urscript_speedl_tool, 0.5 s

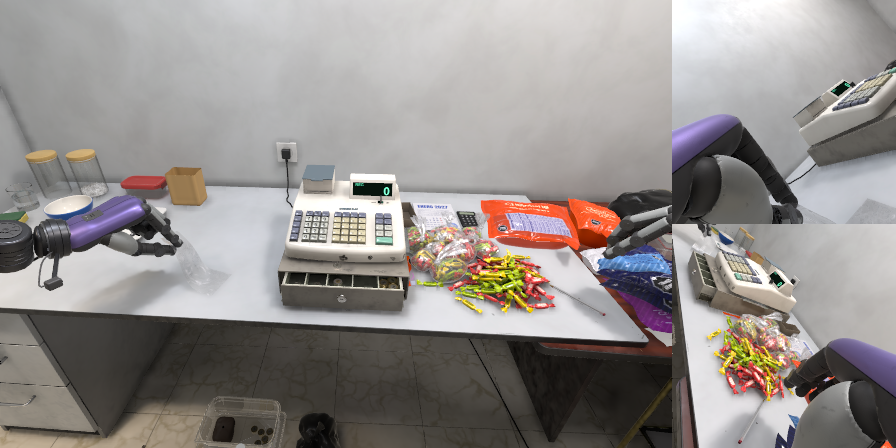R 730 518 622, -12 98 13, -65 -17 74, 168, tips 26 -19 216, 37 182 218, 7 183 219, -22 184 213, -49 181 180. L -456 563 810, 42 78 46, -53 62 -57, 0, tips 26 -68 218, 29 -93 221, 11 -79 109, -18 -75 98, -39 -73 89. Camera 680, 0 52 85, 100 0 0

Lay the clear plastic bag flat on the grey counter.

speedl(in_tool([0.000, 0.000, 0.000, 0.00, 0.00, 0.00]), a=5) # right
rq_move(0) # right
set_thumb([0.000, 0.000, 0.000]) # right
set_index([0.000, 0.000, 0.000]) # right
set_middle([0.000, 0.000, 0.000]) # right
set_ring([0.000, 0.000, 0.000]) # right
set_little([0.000, 0.000, 0.000]) # right
speedl(in_tool([-0.051, 0.134, 0.034, 0.00, 0.00, 0.00]), a=5) # left
rq_move(255) # left
set_thumb([0.000, 0.000, 0.000]) # left
set_index([0.000, 0.000, 0.000]) # left
set_middle([0.000, 0.000, 0.000]) # left
set_ring([0.000, 0.000, 0.000]) # left
set_little([0.000, 0.000, 0.000]) # left
